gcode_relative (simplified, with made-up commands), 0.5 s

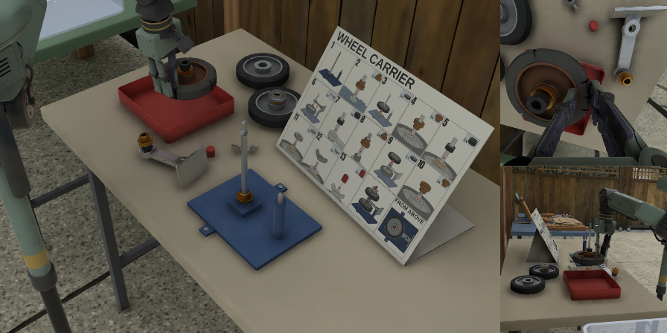R 524 -177 140, 9 -1 -100, -99 10 -9, 21. Base. Camera -391 -926 915, 65 38 -66, 51 -86 0

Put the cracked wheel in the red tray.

G91 G1 X35.2 Y50.3 Z-37.8 A0.0 B0.0 C0.0 S0.2
